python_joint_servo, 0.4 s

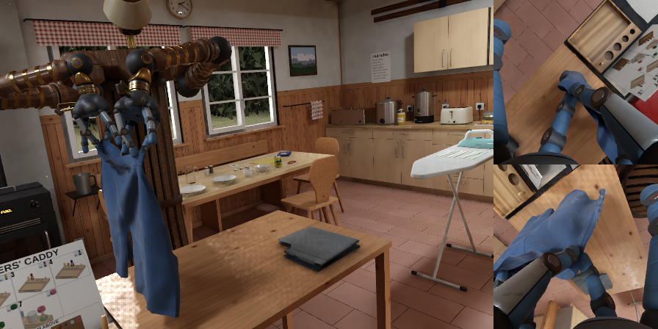R joints 76 89 -75 142 95 -95 -43, 469 -304 1350, 13 4 -99, -31 95 0, 0, tips 0 -6 181, 116 0 177, 1 12 183, -116 0 177. L joints -2 105 -105 73 92 -58 172, 787 -276 1349, 35 -29 -89, 2 -95 31, 0, tips 0 3 179, 116 0 177, -4 -12 184, -116 0 177. Torso joints 572. Base. Camera 1796 -564 1481, -82 53 -20, 56 82 -10
right.servo_j([1.332, 1.550, -1.306, 2.475, 1.658, -1.657, -0.747])
right.gripper.move(0.000)
right.move_thumb(0.000, -0.006, 0.181)
right.move_index(0.116, 0.000, 0.177)
right.move_middle(0.001, 0.012, 0.183)
right.move_ring(-0.116, 0.000, 0.177)
left.servo_j([-0.035, 1.836, -1.829, 1.274, 1.608, -1.017, 3.001])
left.gripper.move(0.000)
left.move_thumb(0.000, 0.003, 0.179)
left.move_index(0.116, 0.000, 0.177)
left.move_middle(-0.004, -0.012, 0.184)
left.move_ring(-0.116, 0.000, 0.177)
torso.move(0.572)
base.move(0.000, 0.000, 0.000)

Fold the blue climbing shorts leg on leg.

right.servo_j([1.332, 1.550, -1.305, 2.475, 1.659, -1.657, -0.746])
right.move_thumb(0.000, 0.032, 0.153)
right.move_middle(0.000, -0.041, 0.136)
left.servo_j([-0.034, 1.836, -1.829, 1.275, 1.608, -1.017, 3.002])
left.move_thumb(0.000, -0.030, 0.153)
left.move_middle(0.000, 0.045, 0.137)
left.move_ring(-0.115, 0.000, 0.177)
